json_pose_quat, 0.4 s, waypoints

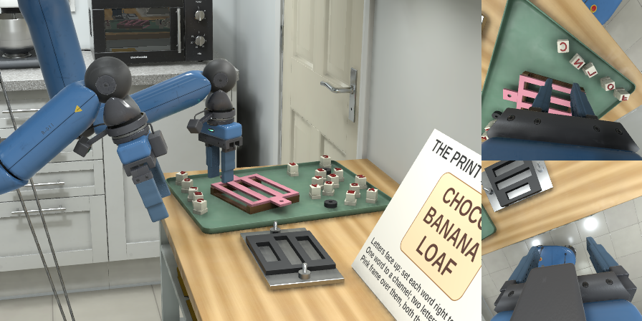R 404 -158 177, 34 6 -94, 17 -99 0, 94. L 444 288 76, 0 0 -100, -76 65 0, 37. Base. Camera 689 -1404 661, -11 95 -31, 99 12 0
{"right": {"position": [0.404, -0.158, 0.177], "rotation": [0.014, -0.981, -0.085, -0.173], "gripper": 0.094}, "left": {"position": [0.444, 0.288, 0.076], "rotation": [0.002, -0.417, 0.909, -0.001], "gripper": 0.037}, "base": [0.000, 0.000, 0.000]}

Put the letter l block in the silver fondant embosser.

{"right": {"position": [0.404, -0.158, 0.176]}, "left": {"position": [0.385, 0.298, 0.064], "rotation": [0.000, -0.703, 0.711, 0.002], "gripper": 0.028}}
